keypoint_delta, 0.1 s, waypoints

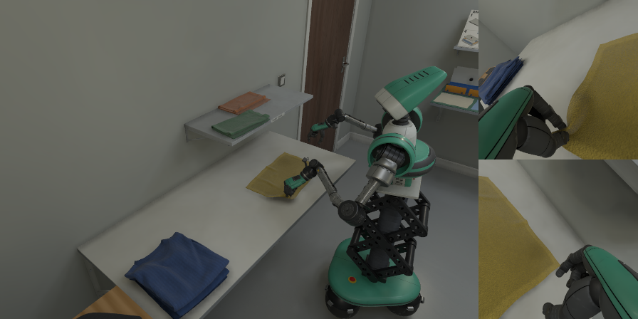R 443 1021 1838, -12 99 4, -96 -13 24, 28, tips 15 17 125, 15 76 125, 6 44 74, -10 40 66, -21 39 60. L 238 1120 1432, -16 99 -3, 97 16 19, 0, tips 15 -35 125, 17 -50 125, 6 -45 63, -10 -43 56, -22 -42 51. Base. Camera 1170, -1 53 85, 100 2 0

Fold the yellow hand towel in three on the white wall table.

R500500500496500500505501498t500500500i500500500m500500500l499500500 L500500500504501500495500498t502474489i505527486m500500500r500500500l501501501 B500501500
